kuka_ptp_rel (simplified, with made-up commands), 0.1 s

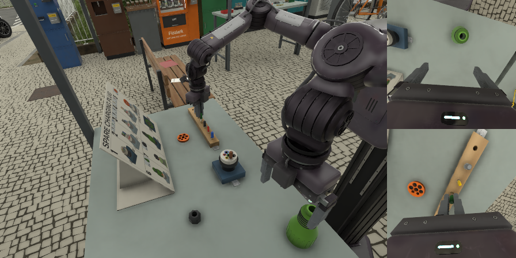R joints 117 43 -130 83 -71 21 -5, 552 -322 74, 0 0 -100, -74 -67 0, 10. L joints 143 42 -130 113 -76 34 172, 444 220 204, 0 0 -100, -36 93 0, 110. Torso joints 703. Base. Camera 633 435 583, -5 -79 -62, -99 13 -9

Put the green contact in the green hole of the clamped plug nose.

R: PTP_REL {A1 1.95, A2 -0.55, A3 0.87, A4 -0.01, A5 -2.42, A6 1.28, A7 -0.17}
R: GRIP(0.3)
L: PTP_REL {A1 -0.02, A2 -0.02, A3 -0.01, A4 -0.05, A5 0.01, A6 0.01, A7 -0.03}
